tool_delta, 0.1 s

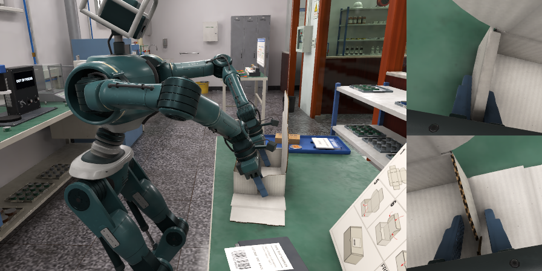R 183 457 882, 42 90 -8, -18 0 -98, 30. L 238 456 1111, 39 92 -8, -20 0 -98, 9. Base. Camera 478, -1 30 96, 100 2 0

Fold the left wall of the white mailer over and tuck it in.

R500500501500500500503 L499500506500504499491 B500500500
